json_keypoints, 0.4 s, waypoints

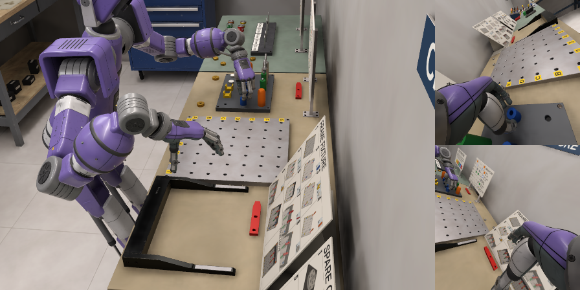R 388 -383 243, 14 10 -98, 81 56 17, 96, tips 15 -12 123, 21 106 124, 4 106 125, -13 107 122. L 428 334 44, 0 0 -100, -50 87 0, 33, tips 15 -23 124, 24 -70 125, 6 -71 125, -10 -40 66. Base. Camera 626 -1335 924, -15 82 -55, 99 15 -6
{"right": {"points": [370.7, -395.1, 361.5, 340.9, -415.8, 233.3, 434.7, -350.7, 253.4], "thumb": [15.0, -12.1, 123.0], "index": [21.1, 105.8, 124.2], "middle": [4.0, 106.4, 125.3], "ring": [-12.5, 106.8, 121.6]}, "left": {"points": [428.4, 333.4, 163.6, 414.9, 356.5, 43.6, 441.5, 310.6, 43.5], "thumb": [15.2, -22.7, 123.9], "index": [23.8, -70.4, 125.1], "middle": [5.9, -71.0, 125.3], "ring": [-9.6, -40.0, 66.1]}, "base": [0.0, 0.0, 0.000]}

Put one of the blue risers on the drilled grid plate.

{"right": {"thumb": [14.9, -12.0, 123.1], "index": [21.1, 105.6, 124.3], "middle": [3.9, 106.3, 125.3], "ring": [-12.6, 106.7, 121.6]}, "left": {"points": [428.6, 333.5, 142.4, 417.8, 352.0, 22.4, 439.1, 315.1, 22.3], "thumb": [15.2, -26.9, 123.9], "index": [23.8, -65.4, 125.1], "middle": [5.9, -63.4, 125.3], "ring": [-9.6, -40.0, 66.0]}, "base": [-0.2, 0.1, 0.000]}
